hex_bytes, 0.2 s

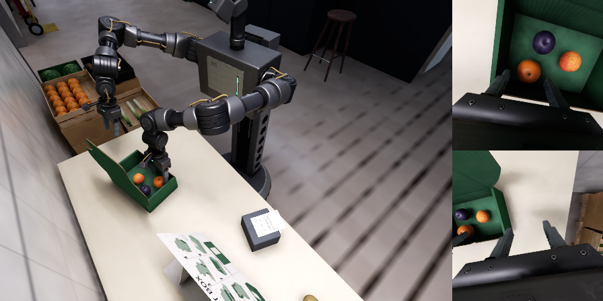R -511 736 762, -16 96 -22, -80 0 60, 61. L -288 845 592, -11 98 -14, -80 0 60, 70. Base. Camera 921, 0 75 66, 100 -1 0

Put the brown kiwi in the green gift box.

8008008008008008007167D468E5F48008008005D2800800800
